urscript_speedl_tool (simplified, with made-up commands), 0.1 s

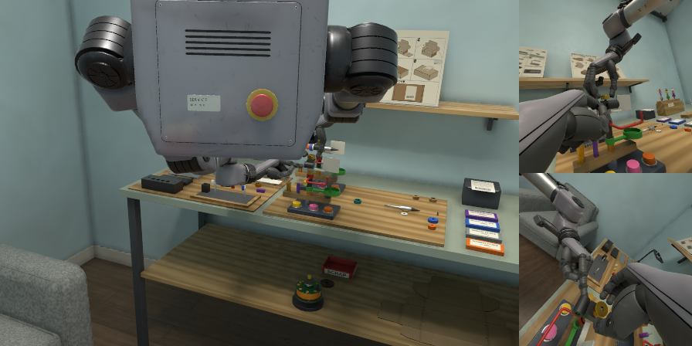R 183 387 1447, 1 100 0, -91 1 42, 30, tips 14 24 124, 22 69 125, 5 69 125, -11 40 65, -27 37 59. L 115 466 1391, 81 58 8, -40 64 -65, 0, tips 32 -78 95, 26 -106 124, 5 -40 64, -11 -37 59, -27 -36 54. Base. Camera 1377, 1 30 95, 100 -2 0

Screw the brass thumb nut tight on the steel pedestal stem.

right: speedl(in_tool([0.000, 0.000, 0.000, 0.00, 0.00, 0.00]), a=5)
right: rq_move(177)
right: set_thumb([0.000, 0.000, 0.000])
right: set_index([0.000, 0.000, 0.000])
right: set_middle([0.000, 0.000, 0.000])
right: set_ring([0.000, 0.000, 0.000])
right: set_little([0.000, 0.000, 0.000])
left: speedl(in_tool([0.000, 0.000, 0.000, 0.00, 0.00, 0.00]), a=5)
left: rq_move(255)
left: set_thumb([0.000, 0.000, 0.000])
left: set_index([0.000, 0.000, 0.000])
left: set_middle([0.000, 0.000, 0.000])
left: set_ring([0.000, 0.000, 0.000])
left: set_little([0.000, 0.000, 0.000])
set_base([0.000, 0.000, 0.00])
